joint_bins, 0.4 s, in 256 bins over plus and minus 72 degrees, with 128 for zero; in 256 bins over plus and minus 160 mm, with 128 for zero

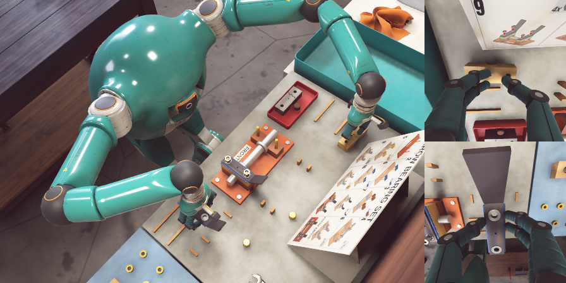R joints 129 90 -81 113 -69 96 -35, 454 -277 139, 0 -1 -100, -4 -100 1, 30, tips 0 -24 145, 12 23 146, -12 23 146. L joints 128 60 -98 70 -70 83 -64, 630 230 55, 0 0 -100, -14 -99 0, 18, tips 0 19 146, 12 -16 147, -12 -16 147. Torso joints 366. Base. Camera 816 -483 1209, -39 32 -86, 76 64 -11

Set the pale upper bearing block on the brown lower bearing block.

128 128 128 128 128 128 128 31 128 128 128 128 128 128 128 128 128 128 128 128 127 128 129 127 201 128 155 128 128 102 127 128 101 127 128 128 128 128
